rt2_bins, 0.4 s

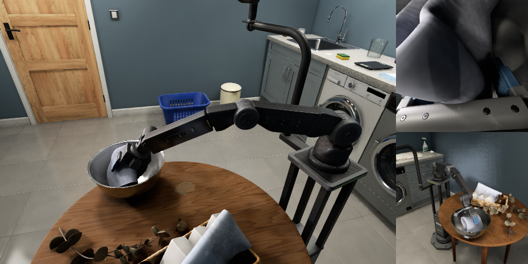R 639 -339 87, 51 -23 -83, -81 17 -55, 85. Camera 707 381 688, -38 -75 -53, -90 44 2

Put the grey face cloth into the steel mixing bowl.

0 118 133 151 128 128 128 24
